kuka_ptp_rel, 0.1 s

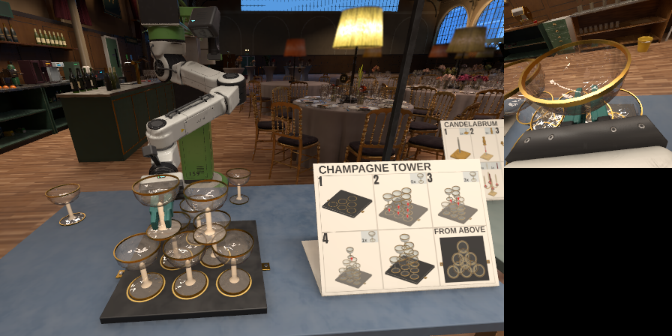R joints -51 81 104 90 -5 -49 88, 1036 111 183, 93 16 -34, 17 -99 -1, 15. Torso joints 414. Base. Camera 1490 280 487, -92 5 -38, 6 100 -1

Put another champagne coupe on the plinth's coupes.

PTP_REL {A1 0.16, A2 -0.45, A3 0.12, A4 -0.50, A5 0.51, A6 0.25, A7 -0.18}
GRIP(0.4)
